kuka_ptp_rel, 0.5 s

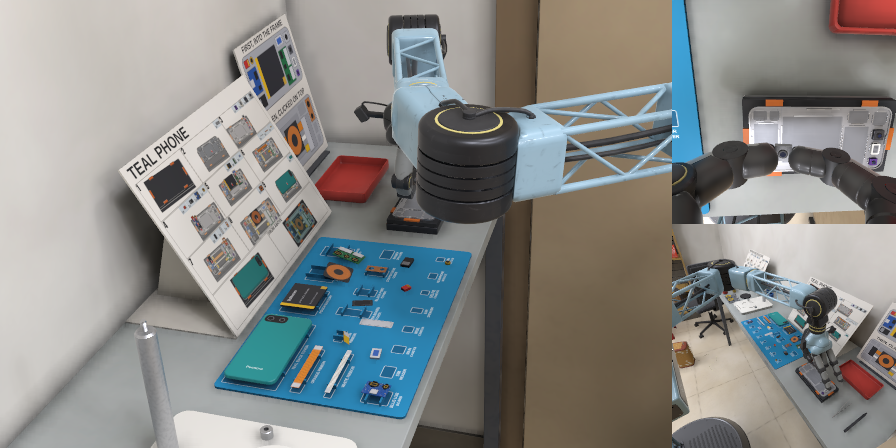R joints -42 88 -93 119 89 87 18, 620 -154 64, 5 -7 -100, -9 -99 7, 8, tips 0 -17 158, 30 121 161, 0 14 160, -30 121 160. Torso joints 529. Camera 318 1273 759, 27 -85 -46, -96 -27 -7

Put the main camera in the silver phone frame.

PTP_REL {A1 10.32, A2 1.58, A3 1.98, A4 -4.75, A5 3.79, A6 -1.94, A7 -7.55}
GRIP(6.4)
SET_torso({t1 2.5})
